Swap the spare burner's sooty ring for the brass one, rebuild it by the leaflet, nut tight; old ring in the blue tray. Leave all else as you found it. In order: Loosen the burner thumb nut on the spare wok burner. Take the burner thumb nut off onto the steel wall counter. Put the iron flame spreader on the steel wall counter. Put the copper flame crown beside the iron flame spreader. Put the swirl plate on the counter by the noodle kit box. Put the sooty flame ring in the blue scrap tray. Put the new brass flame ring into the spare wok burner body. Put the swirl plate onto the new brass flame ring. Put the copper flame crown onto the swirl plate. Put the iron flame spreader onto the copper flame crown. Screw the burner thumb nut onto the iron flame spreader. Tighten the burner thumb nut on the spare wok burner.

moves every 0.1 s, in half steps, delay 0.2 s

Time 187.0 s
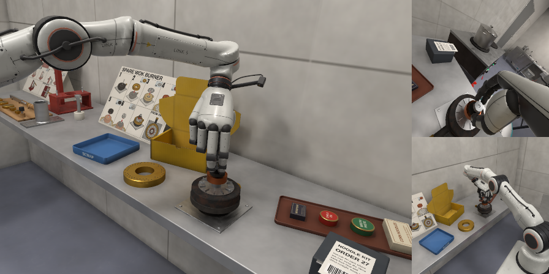C521 R514585429500600500483500401036t521538676i534596678m508595678r486557594l469555585e427512407

Rt500504500i500495500m500494500
Rt500504500i500494500m500494500
Ri500499499m500499499
Rt500503500i500500499
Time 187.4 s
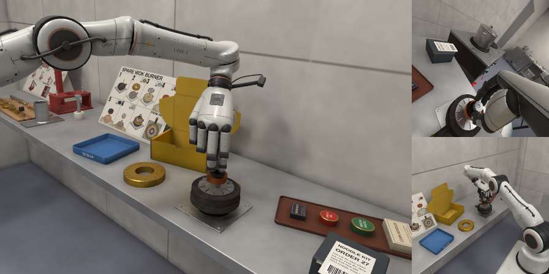C521 R514585429500600500483500401027t521542676i534591678m508590679r486557594l469555585e427512407

Rt500501500i499497500m500497499
Rt500508498i499492499m500492498r500500498l501501498
Rt501515495i498488497m500489496r500500496l501501496
Rt502518494i498488496m500489495r500500496
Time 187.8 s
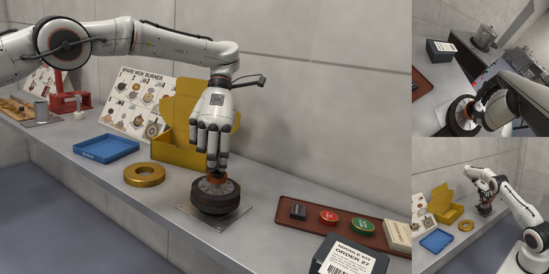C521 R514585428500600500483500401023t521545676i534589679m509589678r486557593l470556584e427512406

R497498501500492500500m500489496r500500496l501501496
R497496501500470500500r500500496l501501497
R496496500500450500500r500501496l501501497
R496494500501436498500t501517495m499491496r500501496l500501497
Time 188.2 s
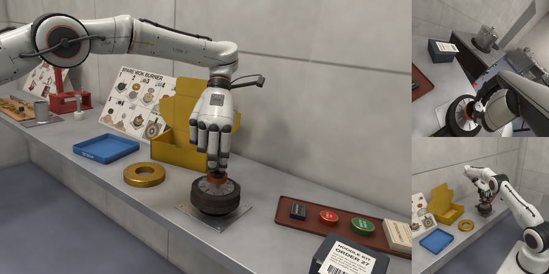C521 R514585428500600500488500401020t522546676i534588678m509587678r486557588l470557579e426511406

R496494500501430498500
R495494501501426498500m500492497r499501496l500501497
R495494501501420498500
R493492500501414498500t499517495r499501497l500501497
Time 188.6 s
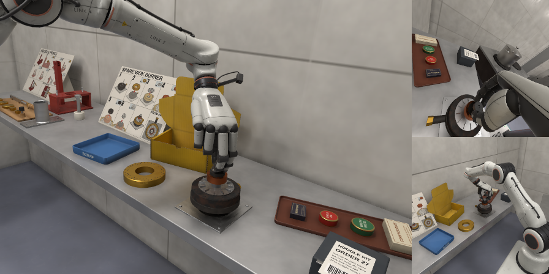C521 R513585428499600500536500407020t523546676i534588678m508586677r486558584l470558576e416492402

R494492499501412498500
R494492499502410497500r500502498
R494492499502418497500
R494492499502430497500
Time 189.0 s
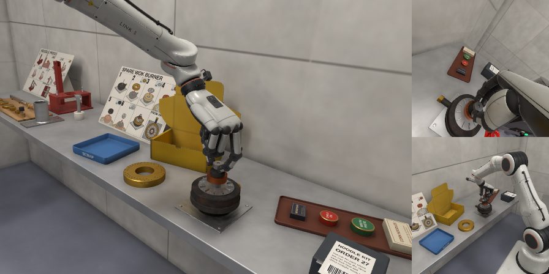C521 R513585428499600499589501455020t523546676i534588678m509587678r486560580l469559573e402474389

R494492499501438498500
R494492499503444499500
R494492499503456499500
R494492499503466499500
